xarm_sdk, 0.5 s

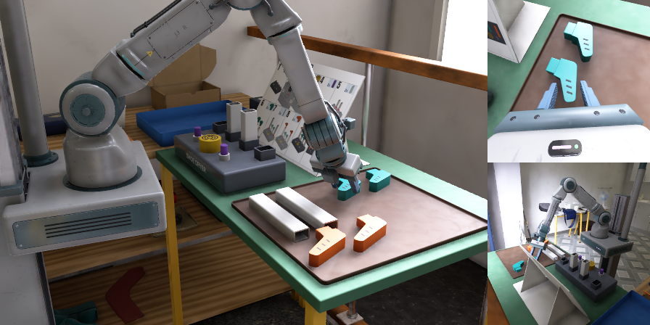R 632 -23 37, 49 36 -80, 58 -81 0, 45. Base. Camera 37 -1063 560, 28 89 -36, 95 -31 -2
arm.set_servo_cartesian([632.5, -23.0, 36.8, -179.7, -37.2, 35.5])
arm.set_gripper_position(350)
base.move(0.0, 0.0, 0.0)

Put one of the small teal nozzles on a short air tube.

arm.set_servo_cartesian([632.3, -22.8, 20.5, -179.8, -37.2, 35.6])
arm.set_gripper_position(134)
